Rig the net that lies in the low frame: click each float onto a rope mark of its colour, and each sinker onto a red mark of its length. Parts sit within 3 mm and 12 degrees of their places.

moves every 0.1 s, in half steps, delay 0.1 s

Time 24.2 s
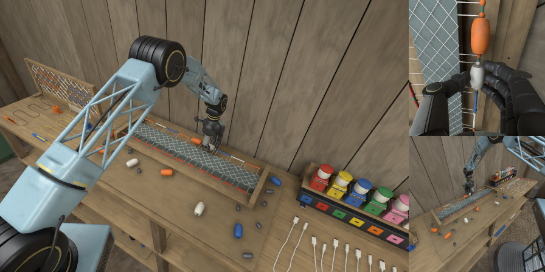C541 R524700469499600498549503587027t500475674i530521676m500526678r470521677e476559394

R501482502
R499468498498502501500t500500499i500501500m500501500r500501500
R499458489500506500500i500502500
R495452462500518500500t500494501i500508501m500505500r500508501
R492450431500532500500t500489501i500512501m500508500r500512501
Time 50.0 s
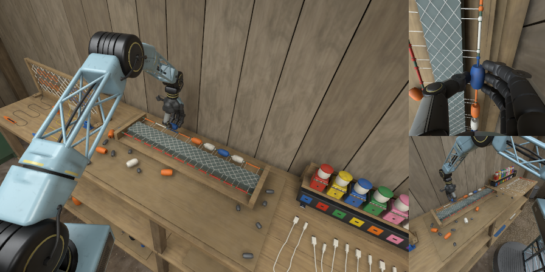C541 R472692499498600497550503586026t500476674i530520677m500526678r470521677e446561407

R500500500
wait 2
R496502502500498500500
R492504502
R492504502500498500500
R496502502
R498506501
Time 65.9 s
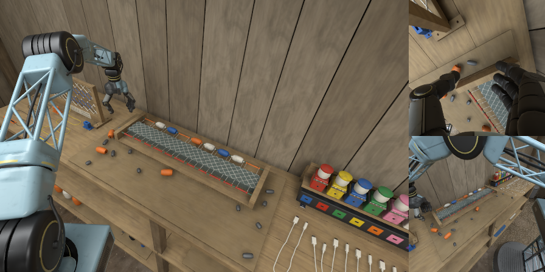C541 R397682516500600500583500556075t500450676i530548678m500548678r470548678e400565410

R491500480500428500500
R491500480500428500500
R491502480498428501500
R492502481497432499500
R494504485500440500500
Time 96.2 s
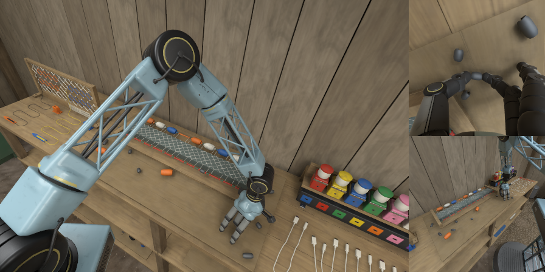C541 R559710368500600500421500439023t500475675i530594677m500521678r470596676e484553385

R498476501500498500500t500495500i500502499m500505500r500502499
R498466501500492500500t500491500i500516492m500509500r500515492
R500464500500472500500t500488500i500517491m500512500r500519489
R500466500500452500500t500487500i500516490m500512500r500519488
R500476500502436499500t500489500i500513490m500511500r500515489
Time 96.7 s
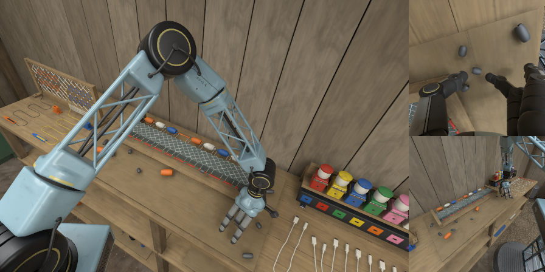C541 R558702368500600500434500425046t500464676i530610668m500533678r470613666e482547382

R500484500502428499500i500513490r500510492
R502492499502424499500i500511492r500506495
R500496500502424499500r500503497
R499500498502424499500i500502498r500502498
R500500500502426499500
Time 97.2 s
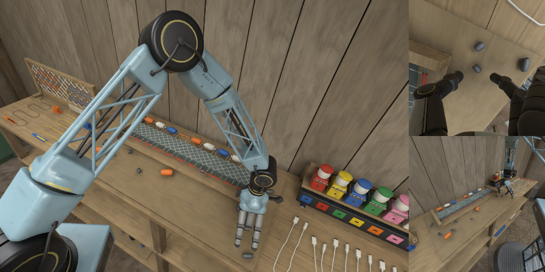C541 R558700368500600502496502400059t500458675i530623659m500540678r470624658e487540372

R502498499503430501500i500503498
R500498500503438501500i500504496
R502498499503454501500i500503497
R500500500500470500500i500501499
R500500500500486500500
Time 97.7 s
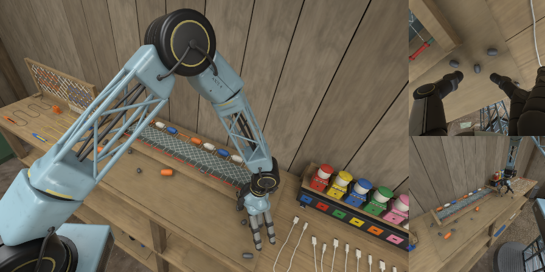C541 R559700368498600503544503410059t500457675i530625657m500540678r470624657e492537365

R500500500500494500500
R501500497
hold
hold
R498500501
R498502501t500501500m500498500
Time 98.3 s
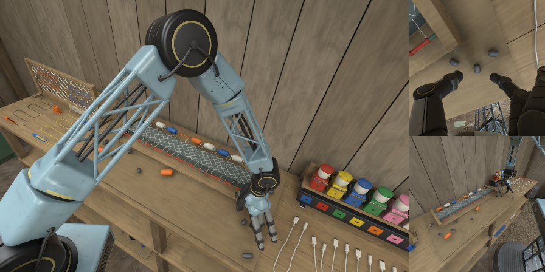C541 R559700368498600503546503411059t500457675i530625657m500540678r470624657e492537365

R498522501500492500500t500505500m500495500
R500542500500484500500t500508500m500492500
R502546499500484500500t500511500m500490500
R502538499500490500500t500511500m500489500
R497524499t500511500m500488500
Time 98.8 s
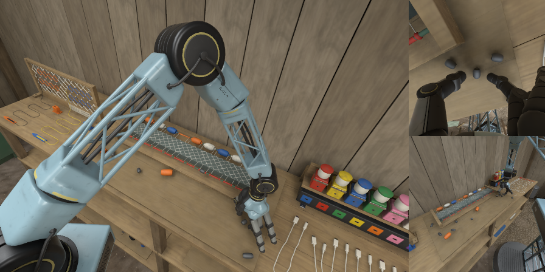C541 R559709368498600502555503416039t500467676i530625657m500530678r470624657e497542365

R498514501t500511500m500488500
R500506500t500511500m500488500
Rt500501500m500499500
Rt500504499i500497502m500494498r500498502
Rt500507498i500493506m500489496r500493506
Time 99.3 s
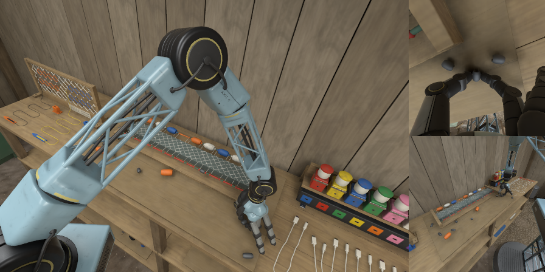C541 R559711368498600502555503417018t500477676i530624657m500519677r470624657e498543365

Rt500510497i500493506m500485495r500493506
Ri500492506m500488496r500492506
R499496498i500492506r500492506
R501488497i500492506r500492506
R500474500i500492505m500488496r500492505
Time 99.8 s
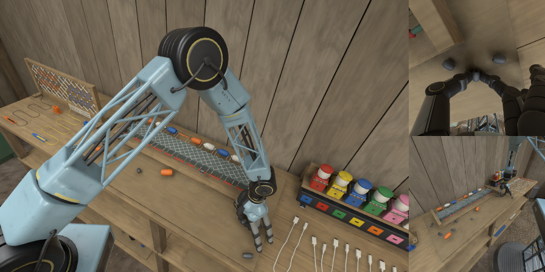C541 R559710368498600503555503417013t500479675i530613666m500516677r470614666e498543365

R497460504500502500500i500492505r500492505
R494444515500512500500i500492505r500492505
R489434526500522500500t500509497i500492505r500492505
R485442540500530500500i500492504r500492504
R482460546500534500500
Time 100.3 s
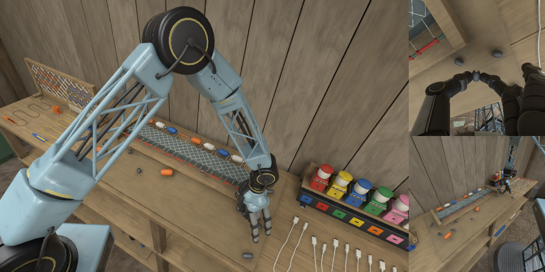C541 R557696373499600503543504410013t500480675i530600674m500516677r470600674e488535367

R481476549500536500500
R483484548500538500500i500497501m500487495r500497501
R483490548500538500500
R481494549498536501500
R481498549500536500500
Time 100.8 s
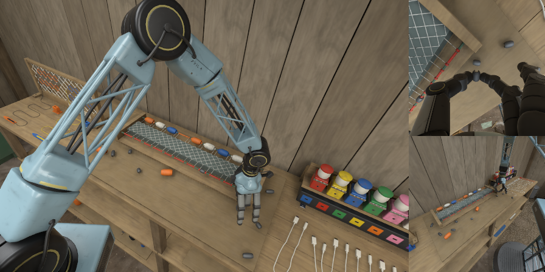C541 R553692384500600503513503401013t500480675i530595676m500516677r470595676e479535374

R481500549500536500500
R482500546500536500500
R481500549500536500500
R481500549500536500500
R481500549500536500500
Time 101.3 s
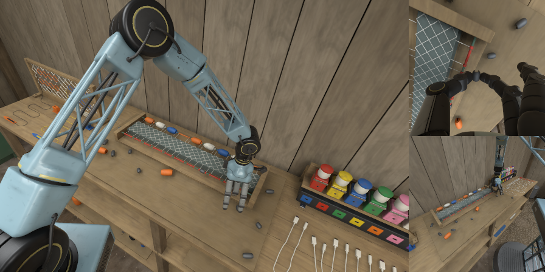C541 R547692398501600503477503403013t500480675i530595676m500516677r470595676e467539385

R483502548500536500500
R484502545500536500500
R487506534500528500500
R490508524502518499500
R498506513502508499500
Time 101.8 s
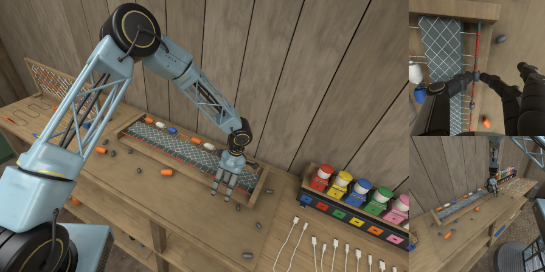C541 R543693409502600503451503413013t500480675i530595676m500516677r470595676e460544392

R499504503
R500504500
hold
R500500500500502500500
hold
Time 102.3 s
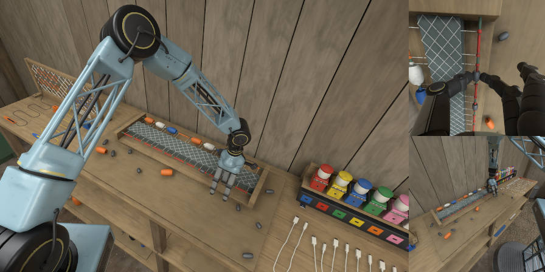C541 R543694409502600503450504413013t500480675i530595676m500516677r470595676e460544393

hold
R501506497t500511496i500502499m500482492r500502499
R500514496500502500500t500522490i500505498m500466481r500505498
R501522497t500534482i500504498m500451467r500504498
R500524500t500535481i500501500m500452466r500501500
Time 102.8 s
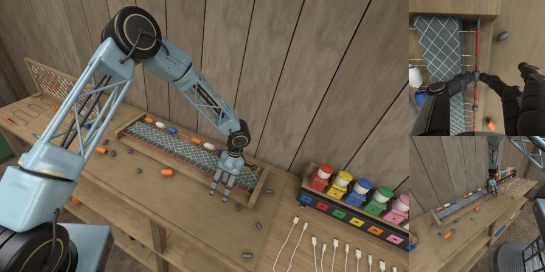C541 R543696409502600503449504414011t500480675i530598675m500514677r470598675e460545393

R500524500i500498501r500498501
R498524501t500533482i500497502m500453468r500497502
R498526501t500532483i500497501m500454469r500497501
R498534501
R499536498t500533482m500452468
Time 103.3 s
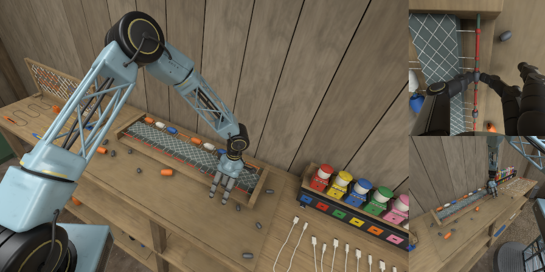C541 R543700409503600504449505414010t500482674i530595676m500515676r470595676e462548394

hold
R499518498m500450467r500499500
R499504498
R499498498
R499496498
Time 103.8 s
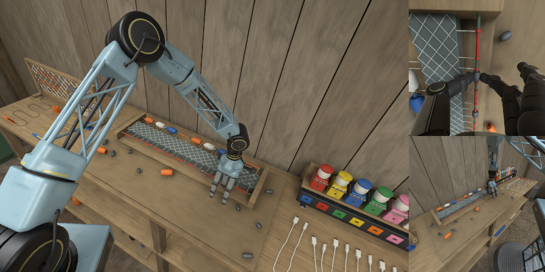C541 R543700409502600503449504414010t500482674i530595676m500515676r470594676e462548394

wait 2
R498498501t500518493m500473487
Rt500501500m500499500
R498494501t500499500m500501500
R499488498
R500476496t500500499m500500499
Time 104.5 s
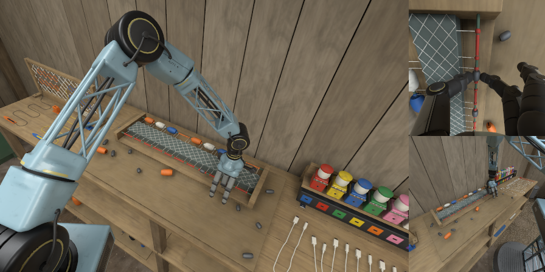C541 R543699409502600503449504414013t500480675i530595676m500516677r470594676e461547394

R502468487500496500500t500499500i500502499m500502500r500502499
R508466459500482500500t500493501i500513493m500508501r500513494
R514472429500470500500t500489501i500520489m500512501r500520489
R518478406500462500500t500486501i500520488m500514501
R517486397498458501500t500485501i500516489m500513501r500515490
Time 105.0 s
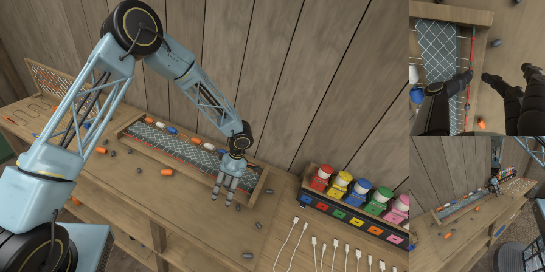C541 R545691398502600504462504407028t500473675i530610668m500524677r470609669e465537385

R518494395498456501500t500486501i500510492m500513501r500511492
R521498396500454500500t500490500i500507494m500510500r500510493
R522498393500454500500
R520500394500456500500m500503500r500503497
R519500396500456500500
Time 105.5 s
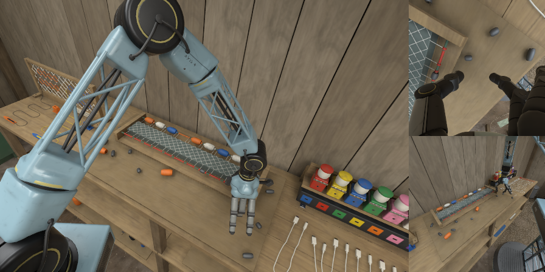C541 R550690371500600504503504400059t500458676i530624658m500540678r470624658e480529367

R520502394498456501500r500502498
R521506391498456501500r500505496
R519514396500456500500
R519524405500460500500r500503497
R515532419500466500500
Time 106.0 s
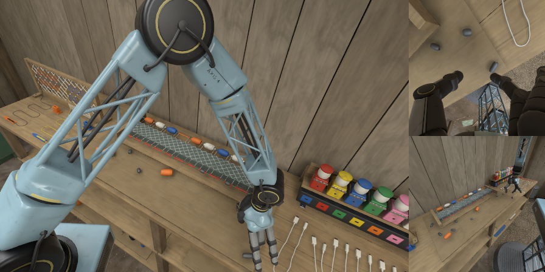C541 R556692344499600503542504409060t500457676i530624657m500540678r470625657e494527348

R508538448498478501500
R505536475500490500500
R501524493
R499510498
hold
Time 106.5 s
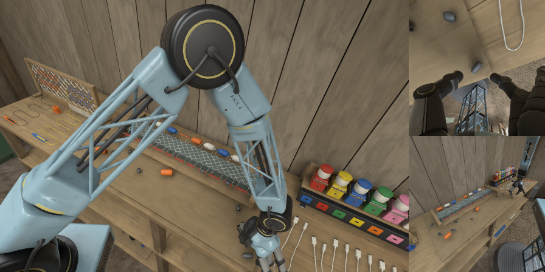C541 R557700334498600503554504416060t500457676i530624657m500540678r470625656e502531343

hold
R500500500
hold
hold
R499500503500508500500
R499500503500518500500
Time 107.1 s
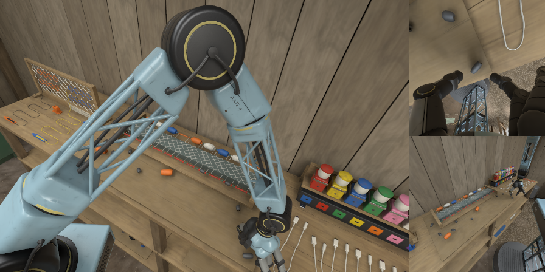C541 R557700334498600503553504416060t500457676i530624657m500540678r470625656e502531343

R499500503498536501500
R499500503498550501500
R500500504500556500500
R500500504500554500500
R499500503500540500500
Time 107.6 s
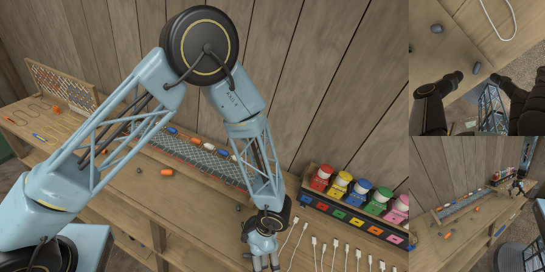C541 R557700335499600503517504402060t500457676i530624657m500540678r470625656e499532350

R499500503500526500500
R500500500500514500500
R500500500500506500500
hold
hold
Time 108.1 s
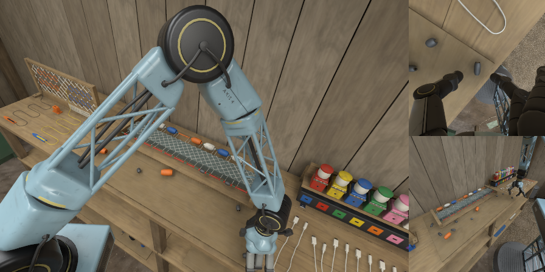C541 R557700335499600504499504400060t500457676i530624657m500540678r470625656e499533352

hold
R500522500t500503500m500496500
R498544501500502500500t500507500m500493500
R501550502t500510500m500490500
R500538500t500512500m500489500
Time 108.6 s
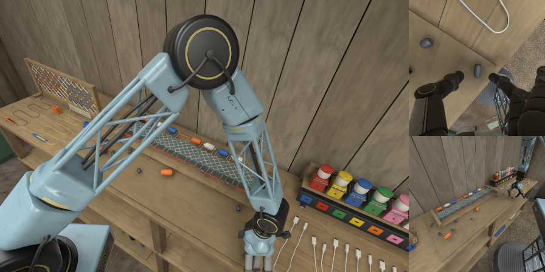C541 R557706335499600503499503400052t500461676i530624657m500536678r470625656e501536352

R498524501t500512500m500488500
R500512500t500512500m500488500
R500506500t500512500m500488500
Rt500505500m500497500
Rt500503499i500499501m500495499r500498502
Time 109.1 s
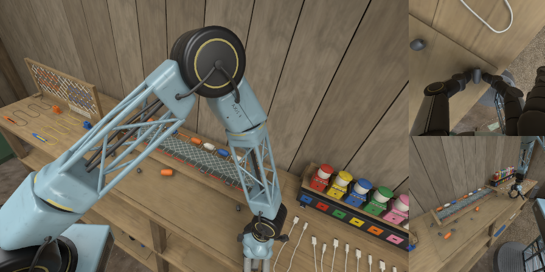C541 R557710335500600503498503400020t500477676i530624657m500520678r470625656e505539352

Rt500506498i500493506m500490497r500493506
Rt500509497m500485495r500493506
R501502502i500492506r500492506
R500496500i500492506r500492506
R500488500t500508497i500492506r500492506
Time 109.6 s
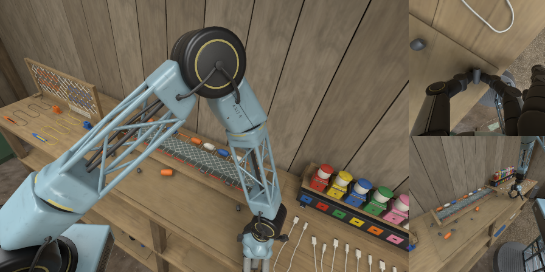C541 R557711336500600503499503400013t500480675i530615665m500516677r470616664e505540351

R498474501i500492505r500492505
R498460505i500492505r500492505
R491440525500504500500i500492505r500492505
R482430551500510500500i500492505r500492505
R470438582500516500500i500492504r500492505
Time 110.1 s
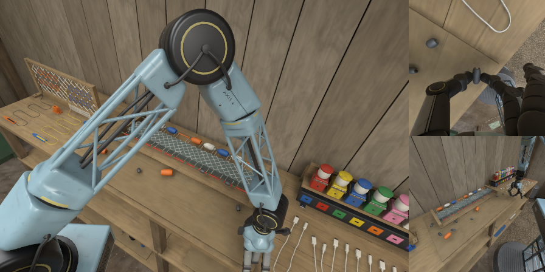C541 R556701339500600504496504400013t500480675i530604672m500516676r470605671e499534353

R463456604498518501500
R461476617498520501500
R460488619500520500500i500497501
R457496619500520500500
R457498619500522500500
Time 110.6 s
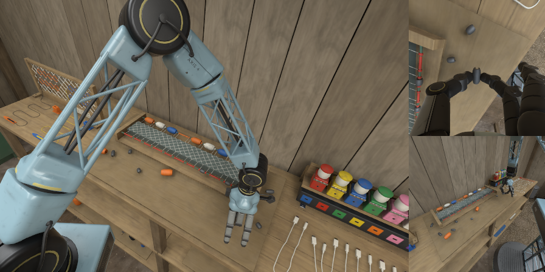C541 R546692370501600503477503403013t500480675i530596676m500516676r470598675e475530372

R457500621500522500500
R459500622500520500500
R459500618500520500500
R459502618500520500500
R463502609502520499500
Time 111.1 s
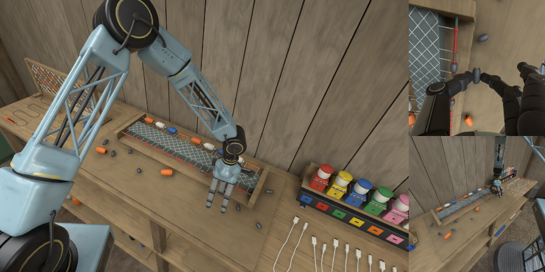C541 R535692401501600502459503409013t500480675i530595676m500516676r470598675e457537388

R467504595502518499500
R476504570502512499500
R485506544501506502500
R494506519e491512512
R500506504e497508506
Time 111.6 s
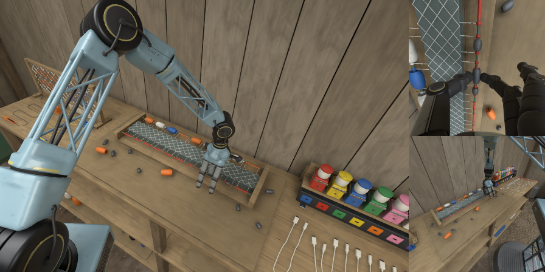C541 R529694417501600502450503413013t500480675i530595676m500516676r470598675e449542395

R498504501502500499500e501502502
Re502498499
hold
hold
R501506497500502500500t500512496i500502499m500484494r500501499
R500514496t500523490i500505498m500468484r500503498
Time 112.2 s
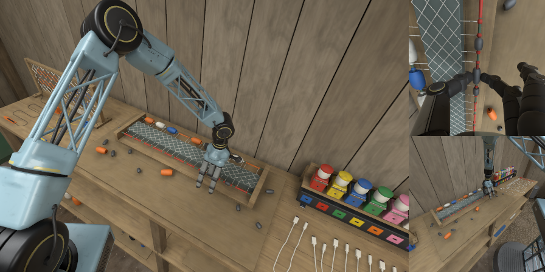C541 R529694418502600503450504413013t500480675i530595676m500516676r470598675e448543396

R501522497t500534481i500504498m500453469r500502498
R500524500i500501500m500452468r500499500
R499524498t500534481i500498501m500452468r500496501
R499526498i500497502r500496502
R499526498i500497501
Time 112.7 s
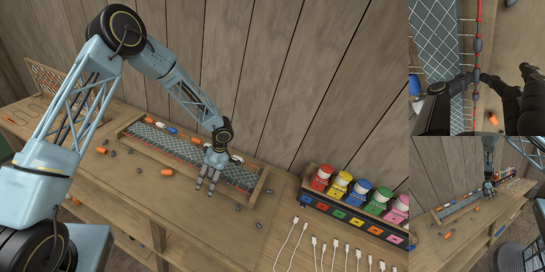C541 R529699417502600503449504414010t500482674i530598675m500515676r470598675e450546397

R499532498m500451467r500498501
R499534498
hold
R498518496
R498502496
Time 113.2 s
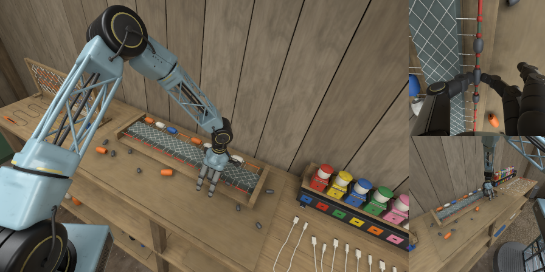C541 R529700417502600504449505414010t500483674i530595676m500516676r470594676e451546397

R498498496
R499496498
hold
hold
R499498498t500518492m500473487
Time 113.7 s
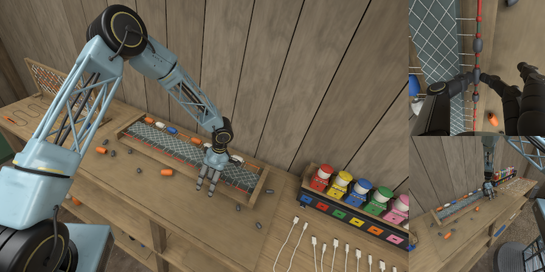C541 R529700417502600503449504414010t500482674i530595676m500515676r470594676e451546397

Rt500501500m500500501
R499496498t500499500m500501500
R500488500m500501500
R500476500t500500499m500501499
R506462499500498500500t500499500
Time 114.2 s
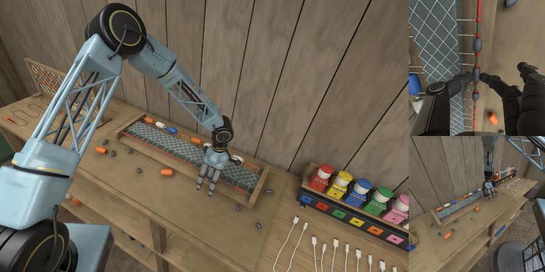C541 R529697417502600503449503414012t500481674i530595676m500516676r470594676e450544396

R534448495500492500500t500493501i500514493m500508501r500514493
R568442491500484500500t500489501i500520489m500512501r500517491
R597454486500478500500t500486501i500520488m500514501r500517490
R614470484500474500500t500486501i500515489m500514501r500516489
R622484482500472500500t500486501i500511491m500513501r500514490
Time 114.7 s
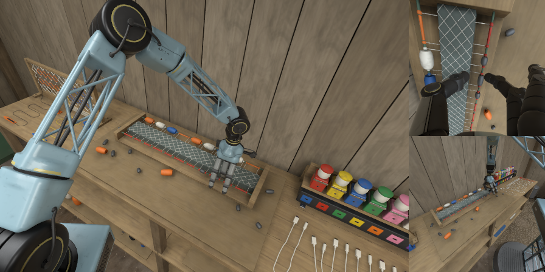C541 R547685415501600503463503407040t500467676i530617664m500531677r470614665e459542391

R624494481500472500500m500510500r500510492
R623500483502472499500m500506500
R623506483502472499500t500497500i500502498
R624514481502472499500
R618528482502474499500r500501499
